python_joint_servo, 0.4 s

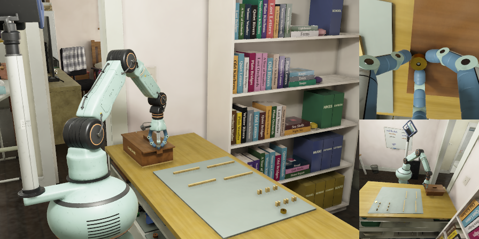R joints 52 42 90 6 45 -36, 334 -438 917, 0 0 -100, 94 -34 0, 26, tips 0 -22 145, 18 9 145, -18 12 146. Torso joints 304. Base. Camera -1361 248 1586, 87 -41 -28, -43 -90 -1
arm.servo_j([0.902, 0.727, 1.578, 0.109, 0.780, -0.630])
arm.gripper.move(0.026)
arm.move_thumb(0.000, -0.022, 0.145)
arm.move_index(0.018, 0.009, 0.145)
arm.move_middle(-0.018, 0.012, 0.146)
torso.move(0.304)
base.move(0.000, 0.000, 0.000)

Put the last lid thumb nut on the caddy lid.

arm.servo_j([0.908, 0.722, 1.577, 0.109, 0.786, -0.636])
arm.gripper.move(0.032)
arm.move_thumb(0.000, -0.024, 0.146)
arm.move_index(0.020, 0.012, 0.147)
arm.move_middle(-0.020, 0.011, 0.147)
